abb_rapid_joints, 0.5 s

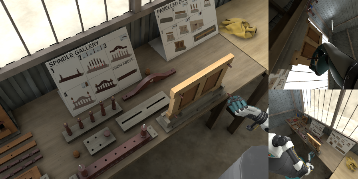R joints -54 36 70 -131 -89 102, 97 -485 106, 59 -77 23, 72 63 28, 0, tips 18 35 106, 19 54 107, 7 44 67, -10 42 59, -22 41 53. Torso joints 426. Base. Camera 432 213 1051, 11 -57 -82, -98 -18 0
MoveAbsJ [-54.1,36.4,70.0,-131.5,-89.0,101.5], vmax, fine, tool0;
g_MoveTo 0.0;
Set_thumb [17.7,35.0,106.2];
Set_index [19.1,53.9,107.2];
Set_middle [6.6,44.3,66.6];
Set_ring [-9.6,41.8,58.6];
Set_little [-21.8,41.1,53.3];
Set_torso [426.4];
Set_base [0.0,0.0,0.0];

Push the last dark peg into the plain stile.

MoveAbsJ [-47.1,37.5,62.1,-132.0,-87.0,105.8], vmax, fine, tool0;
Set_thumb [17.8,37.5,105.1];
Set_index [19.7,50.8,106.0];
Set_middle [6.6,44.4,66.6];
Set_ring [-9.7,41.0,59.2];
Set_little [-21.6,41.1,53.2];
Set_base [0.1,0.0,0.0];
